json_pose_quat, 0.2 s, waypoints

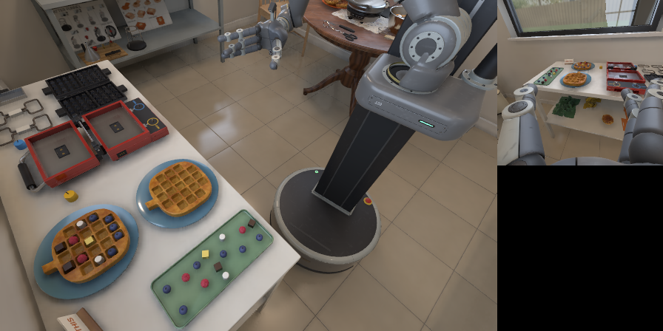R 200 -443 224, 99 6 -15, 5 -99 -10, 152, tips 0 -92 176, 30 122 160, 0 89 178, -30 122 160. Camera 823 -2 635, -51 -34 -79, -60 80 5
{"arm": {"position": [0.200, -0.443, 0.224], "rotation": [0.053, -0.757, 0.016, -0.651], "gripper": 0.152, "thumb": [0.000, -0.092, 0.176], "index": [0.030, 0.122, 0.160], "middle": [0.000, 0.089, 0.178], "ring": [-0.030, 0.122, 0.160]}}

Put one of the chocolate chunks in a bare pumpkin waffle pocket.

{"arm": {"position": [0.213, -0.432, 0.219], "rotation": [0.052, -0.763, 0.015, -0.644], "gripper": 0.135, "thumb": [0.000, -0.080, 0.176], "index": [0.030, 0.124, 0.157], "middle": [0.000, 0.077, 0.178], "ring": [-0.030, 0.124, 0.157]}}
